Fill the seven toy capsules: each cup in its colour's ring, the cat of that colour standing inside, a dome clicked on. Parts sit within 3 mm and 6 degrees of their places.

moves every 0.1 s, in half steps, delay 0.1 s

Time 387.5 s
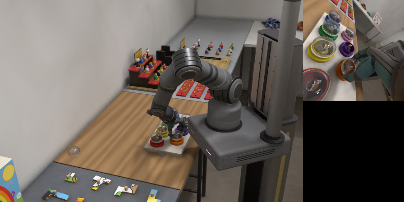C528 R524722585500600501578500563046t513509604i518567605m503568605e528613524

R498510500t502519498i499489499m500494500
R500518500t503527495i499483497m501491499
R500520500t503529494i499482497
hold
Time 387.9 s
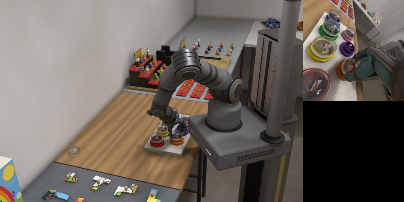C528 R524722585500600501578500562045t513510604i518567605m503568605e527613524

Rt502529494i500481497m500491498
hold
hold
R498502498
R498492498
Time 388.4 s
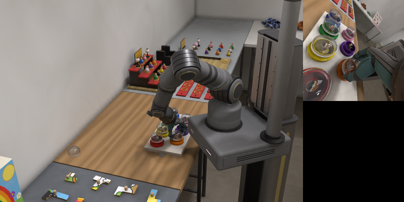C528 R524723585500600501578500562045t514509604i519566605m503567604e527614524

R498490498
R498490500
hold
hold
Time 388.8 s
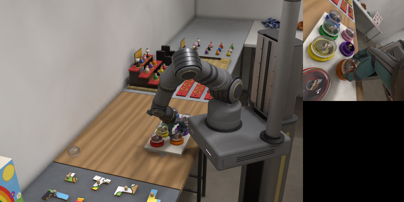C528 R524722585500600500578500563045t513510605i519567606m503568605e528613524

R500498500
hold
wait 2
R498504500t502522496i499486498m501493499
R498508500t500507500i499495500m500497500
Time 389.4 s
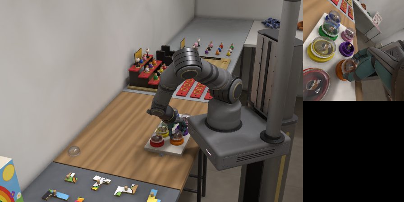C528 R524721585500600500578500563045t513510605i519567606m503568605e528613524

R498510500t500499500i500501500m500501500
R500508500t500499500i500501500m500501500
R500504500t500499500i500502500m500502500
Rt500499500i500502500m500502500
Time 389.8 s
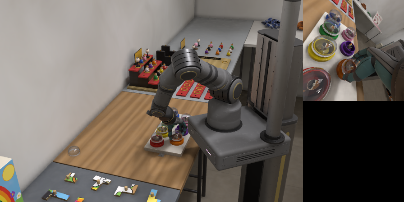C528 R523723585500600501578500563049t513508605i519569606m503569605e528614524

Rt500495500i500505500m500506500
R500498500t500490499i500510499m500511500
R500484500t500488499i499513499m500513500e509484509
R498468500498498500500t500491500i499510500m500509500e521472507
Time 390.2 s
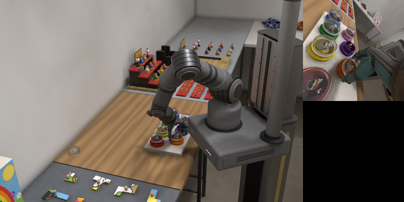C528 R524723585500600500578500563063t513501604i519576605m503577605e527614524

R486452500498490500500t500496500e537464503
R470444500500480500500m501501500e544466496
R441450496500468500500
R414462493500460500500
